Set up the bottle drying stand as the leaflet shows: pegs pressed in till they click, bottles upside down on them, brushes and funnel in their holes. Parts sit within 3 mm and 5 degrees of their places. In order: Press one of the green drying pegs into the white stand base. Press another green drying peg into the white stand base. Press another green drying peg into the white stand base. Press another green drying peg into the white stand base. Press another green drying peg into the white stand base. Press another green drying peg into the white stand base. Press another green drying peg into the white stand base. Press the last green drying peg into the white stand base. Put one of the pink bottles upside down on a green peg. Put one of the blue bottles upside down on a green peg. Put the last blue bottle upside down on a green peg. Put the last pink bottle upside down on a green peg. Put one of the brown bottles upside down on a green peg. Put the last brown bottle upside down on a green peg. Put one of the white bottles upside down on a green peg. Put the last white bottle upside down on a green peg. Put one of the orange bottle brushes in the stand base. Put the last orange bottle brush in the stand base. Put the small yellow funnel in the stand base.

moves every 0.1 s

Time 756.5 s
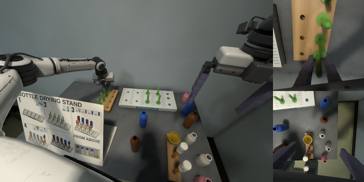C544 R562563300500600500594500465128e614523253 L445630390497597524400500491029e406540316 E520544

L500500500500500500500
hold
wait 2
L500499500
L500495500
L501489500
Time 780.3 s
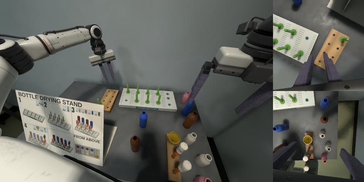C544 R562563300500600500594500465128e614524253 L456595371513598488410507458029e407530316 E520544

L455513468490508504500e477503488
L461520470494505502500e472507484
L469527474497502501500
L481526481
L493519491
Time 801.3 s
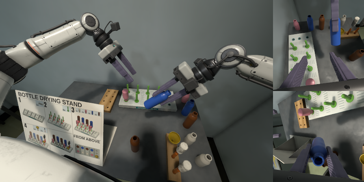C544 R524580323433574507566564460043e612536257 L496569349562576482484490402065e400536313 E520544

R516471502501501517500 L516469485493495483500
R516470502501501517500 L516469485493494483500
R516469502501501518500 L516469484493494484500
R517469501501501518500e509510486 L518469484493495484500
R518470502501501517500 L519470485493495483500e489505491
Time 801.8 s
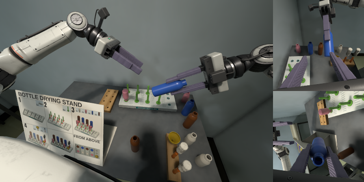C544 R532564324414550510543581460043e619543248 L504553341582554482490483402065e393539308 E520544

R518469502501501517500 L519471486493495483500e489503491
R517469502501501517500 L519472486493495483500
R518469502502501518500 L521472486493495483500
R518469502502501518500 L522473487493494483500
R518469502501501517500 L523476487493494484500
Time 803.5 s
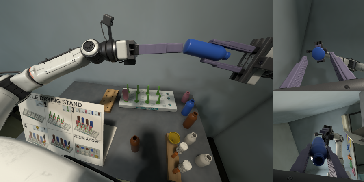C544 R553528326403483515479591465043e619555243 L531527329600493495493463408065e396552308 E520544

hold
R499500500
hold
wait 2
L507500500
L516499499
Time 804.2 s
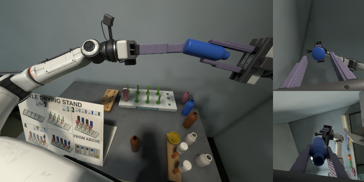C544 R553528326403483515479591465043e619555243 L533527329600493495493463407065e397552308 E520544

L525498499
L530498498
L524499498
L514499499
hold
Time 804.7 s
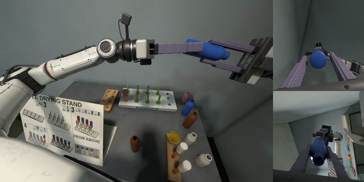C544 R553528326403483515479591465043e619555243 L544526328600493495493463408065e407550315 E520544

hold
hold
L500500500500500500460
L500500500500500500460
L500500500500500500460
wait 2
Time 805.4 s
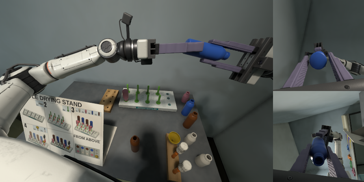C544 R553528326403483515479591465043e619555243 L545526328600493495493463408047e407549315 E520544

L500500500500500500460
R500500500500500500523 L500500500500500500490
L500500500500500500490
L500500500500500500490
hold
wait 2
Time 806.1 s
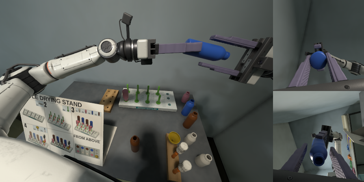C544 R553528326403483515479591465066e619555243 L545526328600493495493463408043e407549315 E520544

R501500500
R507501499 L496499501
R515503497 L491498502
R525506496499500498500e505493494 L484498503501500502500
R531509496499501495500 L478499504501500505500
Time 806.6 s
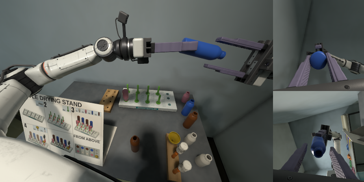C544 R559530325402484515480591464066e620554241 L541525329600495495494463407043e404549313 E520544

R526513499498501489500 L477502508501500509500e481482492
R517519503496500484506 L477507513502500513500e486478494
R511522506496501482500 L478511519502500515500e490479496
R508525507496501482500 L479513521501500515500e495483498
R507526508496501482500 L481514522501500515500e498484500
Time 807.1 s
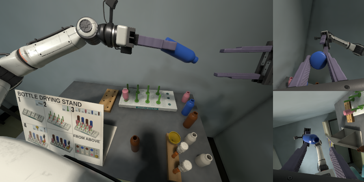C544 R569540327402512516505591459069e621545243 L529529337598518495502465406043e397539310 E520544

R506526509496501482500 L483516523502499515500e502485502
R505527508496501482500 L484517524502499515500
R505527508497501481500 L485518524502499515500
R504528508496501481500 L486519524502499515500
R504528508496501482500 L486520525502499515500
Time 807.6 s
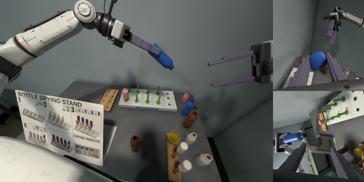C544 R572555331413546516534581452072e619538248 L520539350589545497512470405043e400533312 E520544

R504528508496501482500 L486521525502499516500
R504528508496501482500 L487521524502499516500
R504527507497501482500 L488522524502499515500
R503527507497501481500 L489522524503499515500
R504527507496501481500 L489523523502499515500e520488508
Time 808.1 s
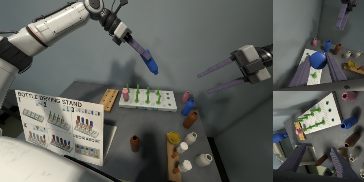C544 R574571336434574513558561446072e615533253 L512551363572569500521479405043e409528317 E520544

R504527507496501482500 L489524523502500515500e521487507
R504526507496501482500 L490524523502500515500e523490507
R504527506496501482500 L491524521503499515500e523494507
R504526506497501482500 L491526520503499515500
R505526506497501482500 L491526520502499515500
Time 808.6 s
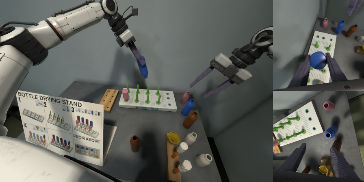C544 R576586339464593507574533441072e609530260 L507565375550587504526489404043e422524321 E520544

R505525506496501482500 L491527518502499515500
R505525505496501481500 L492527516503499515500
R504523503497501482500 L494526512502499513500
R504521502497501484500 L496524507502499510500
R503517501498501490500 L498518503501500506500
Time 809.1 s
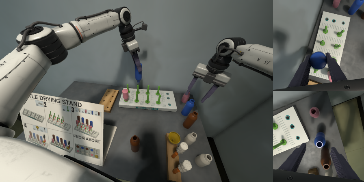C544 R579599341497600500579503439072e599529268 L503579383526596507529499404043e435524323 E520544

R500512501e496500502 L500511500
R500506500 L500505500
hold
hold
hold
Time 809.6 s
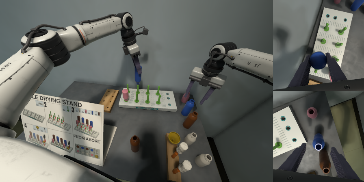C544 R579602341500600500579500438072e598530269 L503583383525597507528500404043e435525323 E520544

hold
hold
hold
L500500499
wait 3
R500505500 L501506500
R500512500 L501515500
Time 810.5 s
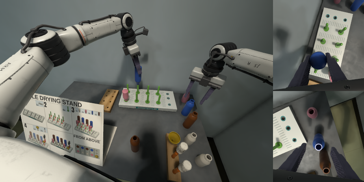C544 R579603342500600500579500438072e598530269 L503584383525597507529500404043e435526324 E520544

R500525501 L501531500e498511501
R500534501 L500542501e496515500
R500535500 L500541501
R500529500 L500533500
R501519500 L500520499
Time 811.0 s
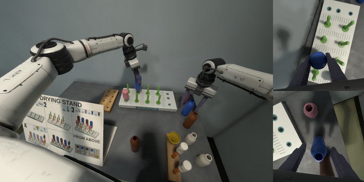C544 R579618341500600499579500438072e597538270 L503601383525597507528499404043e435534324 E520544

R501509500 L500509500
R500503500
R500501500 L500503500
hold
R500500500500500500460 L500503500500500500519
R500500501500500500460
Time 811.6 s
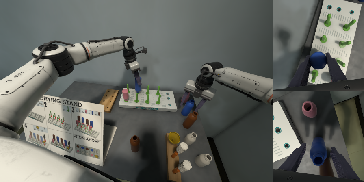C544 R579622342500600500579500438072e597540270 L503605383525597507529500404043e435535324 E520544

R500500501500500500460
hold
R500500500500500500460
R500499500500500500490
R499499500500500500490 L500498500
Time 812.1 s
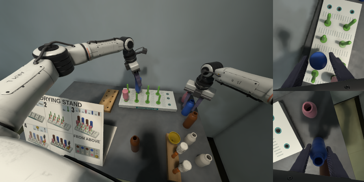C544 R579622342500600500579500438043e596540270 L503605383525597507529500404062e434535324 E520544

R499495500500500500490 L498493500
R500489500500500501500 L496485499
R498479499500501505500 L494475497500499499500
R495473498500502510500 L494467496499499496500
R493470497500503515500 L496465491496498491500
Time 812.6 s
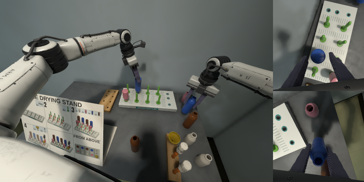C544 R578613341492600500578506437043e599537268 L501595382528596507529499404062e430532323 E520544

R491469496500503517500 L500466487494497486500e473493494
R490468496500503518500 L503468483493497484500
R489468496499503518500 L505468481493497483500
R490468496499503518500 L507468480493497483500
R489468496500503518500 L507469479493497483504
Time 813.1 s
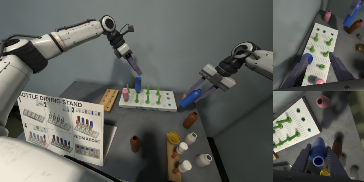C544 R573595339460592501567531433043e606535263 L503576373554584499532478408062e415531320 E520544

R490468495500503518500 L508470477493496484500
R489467495499503518500 L509469477493496484500
R489466496499503517500 L510469477493497483500e478504489
R490466496500503517500 L510470477493497483500
R491465496500503518500 L511470477493497483500
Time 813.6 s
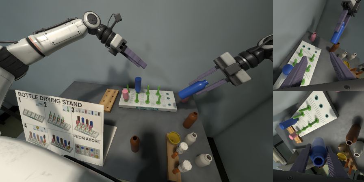C544 R567577337432573505549550429043e610536259 L508559360578563495528457414066e402534313 E520544

R491465495500503518500 L512471476493497483500
R491466496500503518500 L512472476493497483500
R490465496500503518500 L513473476493497483500
R491464496499503518500e507503490 L515473477493497484500
R491465496500503518500 L516474478493497484500
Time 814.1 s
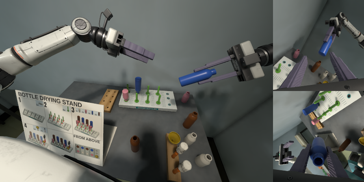C544 R562557334412546509525563427043e614538254 L515544347594534494517439423066e393538308 E520544

R492465496500503518500 L517475478494497483500e492507493
R492465496500503518500 L518476479494497483500
R493464496500503518500 L520477480493497483500
R494465496500503518500 L522479483493496483500e507524502
R494466497500503518500 L524483487494497484500e512530505
